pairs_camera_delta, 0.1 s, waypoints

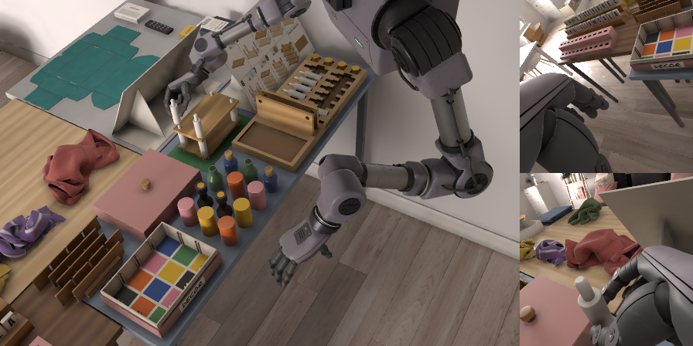R -269 -196 1823, -9 100 -3, -96 -7 28, 7, tips 15 33 124, 22 65 125, 5 45 63, -12 43 56, -28 40 51. L 93 195 1232, 18 69 71, 96 -28 3, 96, tips 15 12 123, 26 -105 124, 5 -106 125, -16 -106 122, -40 -102 103. Base. Camera 1377, -9 -66 -75

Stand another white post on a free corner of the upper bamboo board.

R: position x=+1 y=+5 z=+6 rotation rx=+0.2 ry=+0.0 rz=+0.0 grip=-7 thumb thumb_x=+4 thumb_y=+19 thumb_z=-6 index index_x=-2 index_y=-17 index_z=-6 middle middle_x=+0 middle_y=+0 middle_z=+1 ring ring_x=+0 ring_y=+0 ring_z=+0 little little_x=+0 little_y=-1 little_z=+1 | L: position x=+0 y=+0 z=+0 rotation rx=+0.0 ry=-0.6 rz=-0.1 thumb thumb_x=+0 thumb_y=+0 thumb_z=+0 | base forward=+0 left=+0 turn_left=+0.0
